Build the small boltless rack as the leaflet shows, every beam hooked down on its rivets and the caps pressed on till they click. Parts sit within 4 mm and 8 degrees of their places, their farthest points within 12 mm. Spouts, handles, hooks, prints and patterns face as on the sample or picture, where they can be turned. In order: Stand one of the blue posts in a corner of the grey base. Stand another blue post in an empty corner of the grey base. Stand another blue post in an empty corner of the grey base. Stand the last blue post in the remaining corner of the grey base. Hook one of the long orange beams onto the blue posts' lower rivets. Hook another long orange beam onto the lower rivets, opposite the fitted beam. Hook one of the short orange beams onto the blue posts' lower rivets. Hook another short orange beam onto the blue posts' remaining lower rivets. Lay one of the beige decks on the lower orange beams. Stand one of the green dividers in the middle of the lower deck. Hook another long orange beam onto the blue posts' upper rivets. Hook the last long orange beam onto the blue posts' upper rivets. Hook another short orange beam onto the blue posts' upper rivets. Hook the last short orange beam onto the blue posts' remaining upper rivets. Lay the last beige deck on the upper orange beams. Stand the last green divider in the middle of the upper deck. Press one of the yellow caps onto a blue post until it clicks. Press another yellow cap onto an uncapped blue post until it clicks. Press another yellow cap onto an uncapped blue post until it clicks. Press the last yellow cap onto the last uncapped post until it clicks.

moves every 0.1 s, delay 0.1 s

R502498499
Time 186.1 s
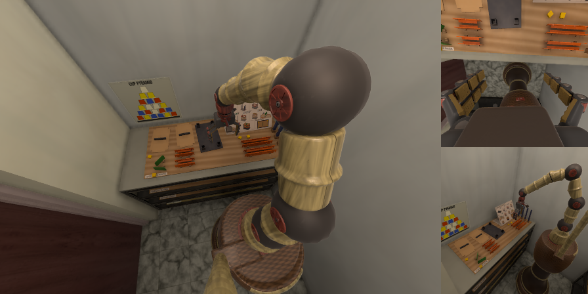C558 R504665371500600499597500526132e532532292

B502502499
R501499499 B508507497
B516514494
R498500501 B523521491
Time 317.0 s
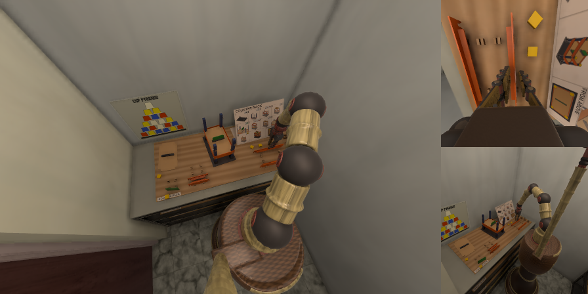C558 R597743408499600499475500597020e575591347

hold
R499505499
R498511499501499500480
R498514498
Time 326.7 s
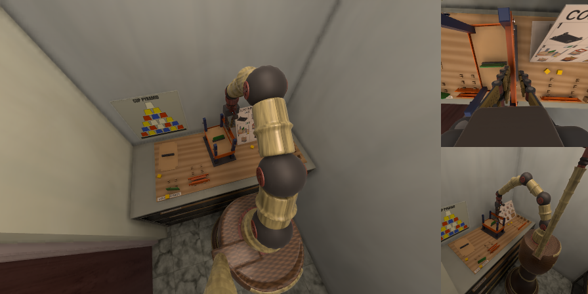C558 R516693417499600499594501534020e531559333

R528477487500487500500
R537491483500484500500
R540504482500482499500
R541514481500482499500
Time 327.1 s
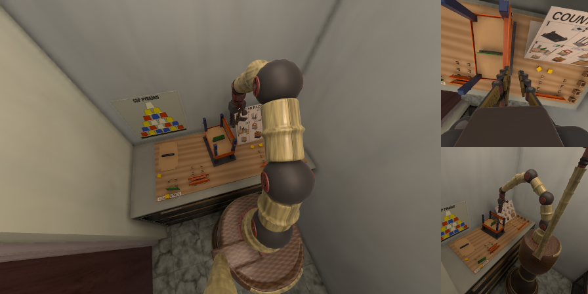C558 R525686414499600500587501549020e536554329

R541518481500481499500
R541521480500481500500
R540523481500481500500
R540526480500482499500
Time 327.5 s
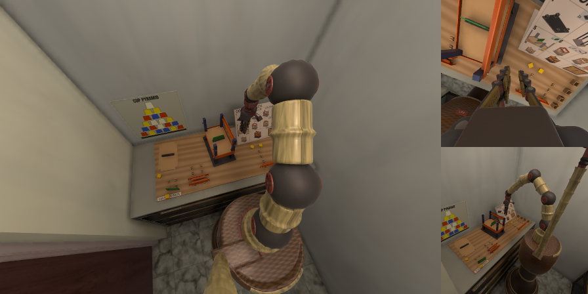C558 R542693406499600500571501570020e543554327

R540528480500481499500
R540529480500481499500
R540530480500481499500
R540530481500481499500
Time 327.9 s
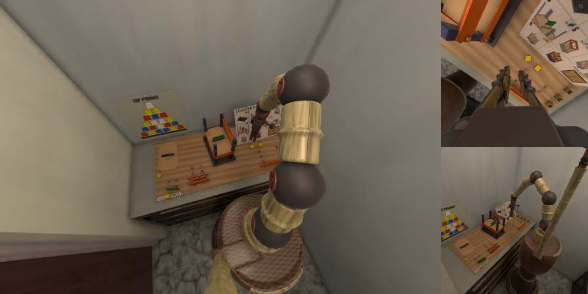C558 R558705398499600499549501587020e551558329

R540530480500481499500
R540530480501482499500
R539530480501482499500
R539530481500481499500
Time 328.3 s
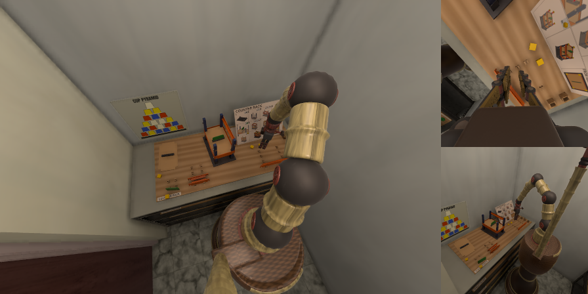C558 R575719391499600499524501597020e561564332

R539530480500481499500
R540530481501481499500
R539529481501482499500
R534526482500484499500
